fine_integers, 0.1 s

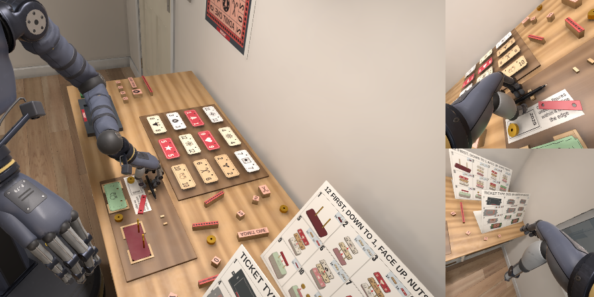R 572 -214 407, 0 0 -100, 100 0 0, 96, tips 15 -12 123, 21 106 124, 4 106 125, -13 107 122, -28 104 102. L 407 269 27, 0 0 -100, -64 -77 0, 21, tips 15 -29 124, 23 -65 125, 6 -65 126, -10 -40 66, -22 -39 59. Base. Camera 880 -425 882, -24 73 -64, 92 39 10
57160,-21434,40722,-22210,-22214,5,9600,1494,-1204,12306,2112,10564,12424,395,10632,12533,-1255,10668,12163,-2814,10435,10223,40689,26944,2651,29528,-10701,-29,2104,1461,-2918,12405,2333,-6533,12489,613,-6510,12557,-961,-4014,6558,-2154,-3913,5931,0,0,0

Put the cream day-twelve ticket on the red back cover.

57162,-21424,40718,-22214,-22213,7,9600,1492,-1200,12307,2112,10562,12425,393,10631,12533,-1256,10666,12164,-2815,10434,10224,40703,26945,5339,29540,-10694,-16,4301,1461,-1418,12505,2333,-7933,12589,613,-8010,12557,-962,-4016,6573,-2139,-3920,5926,1,0,-2
